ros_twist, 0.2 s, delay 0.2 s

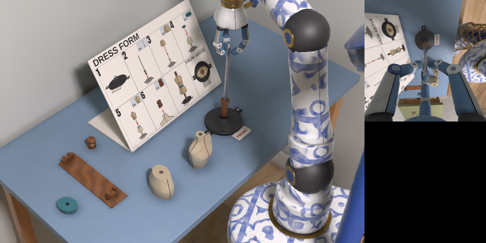R 362 -303 282, 0 1 -100, -55 83 1, 14, tips 0 -15 146, 13 7 146, -14 7 147. Base. Camera 7 972 1288, 26 -67 -70, -93 -36 0

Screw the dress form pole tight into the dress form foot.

twist: {linear: {x: 0.000, y: -0.001, z: 0.004}, angular: {x: -0.04, y: -0.01, z: -0.02}}
gripper: {position: 0.012}
thumb: {thumb_x: 0.000, thumb_y: 0.007, thumb_z: 0.006}
index: {index_x: -0.005, index_y: 0.000, index_z: 0.006}
middle: {middle_x: 0.015, middle_y: -0.004, middle_z: 0.000}
cmd_vel: {linear: {x: 0.000, y: 0.000}, angular: {z: 0.00}}
